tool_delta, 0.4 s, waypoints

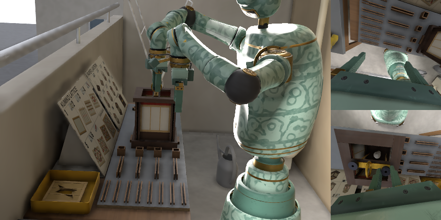R -18 397 1522, 0 100 0, 32 0 -95, 23. L 56 371 1238, 0 100 0, -1 0 100, 110. Base. Camera 1415, 1 31 95, 100 -4 0

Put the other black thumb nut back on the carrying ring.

R501500507500500499496 L500500500500500500500 B500500500
